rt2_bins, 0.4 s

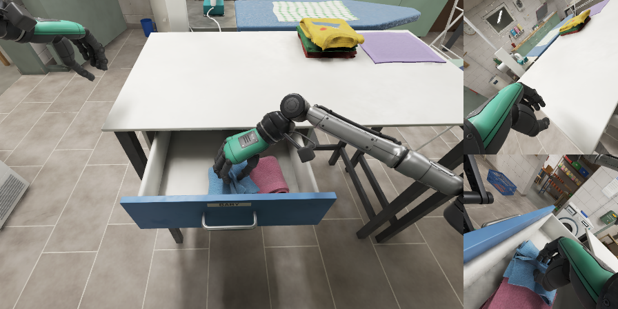R 457 -9 821, -4 15 -99, -26 95 16, 18, tips 16 34 122, 21 65 124, 4 69 124, -12 67 122, -27 69 109. L 630 321 1014, 14 -12 -98, -89 42 -18, 23, tips 15 -28 124, 21 -66 125, 4 -66 125, -13 -66 122, -28 -68 109. Base. Head 0 42. Camera 141 0 1283, 65 0 -76, 0 -100 0

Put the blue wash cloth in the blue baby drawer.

0 128 128 128 128 128 128 255 130 148 120 127 116 125 128 120 126 128 126 128 128 125 128 128 128 128 128 128 128 194 128 128 128 128 128 128 128 128 128 128 128 128 128 128 128 128 128 128 128 128
